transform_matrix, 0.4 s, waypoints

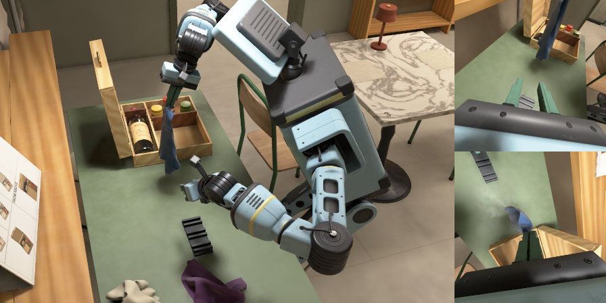R 497 8 343, 36 7 -93, 92 13 36, 2. L 446 225 192, 39 -72 -58, -88 -47 -1, 31. Base. Camera 475 1319 1192, -10 -78 -62, -99 10 3
right matrix: -0.143 0.923 0.358 0.497 0.990 0.127 0.069 0.008 0.018 0.365 -0.931 0.343; gripper: 0.002
left matrix: 0.265 -0.882 0.390 0.446 -0.513 -0.471 -0.718 0.225 0.817 -0.010 -0.577 0.192; gripper: 0.031
base: 0.000 0.000 0.000

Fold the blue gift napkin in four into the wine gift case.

right matrix: -0.144 0.922 0.359 0.497 0.989 0.127 0.069 0.010 0.018 0.365 -0.931 0.343; gripper: 0.005
left matrix: 0.265 -0.882 0.389 0.445 -0.513 -0.471 -0.718 0.226 0.817 -0.009 -0.577 0.192
base: 0.008 -0.019 0.061
